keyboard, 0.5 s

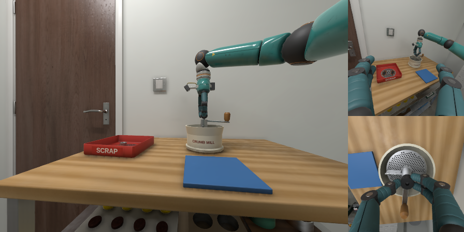R 127 -7 499, 0 100 0, 18 0 98, 20, tips 0 -18 144, 12 18 146, -12 21 146. L -308 -177 145, 59 7 81, 81 -8 -58, 126, tips 0 75 145, 12 -74 147, -12 -74 147. Base. Head -25 0. Camera 141, 0 0 100, 100 0 0

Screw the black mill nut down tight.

R> a1 f1 w1 e55 x15 thumb 0 6 -4 index 0 -5 -3 middle 0 -5 -4
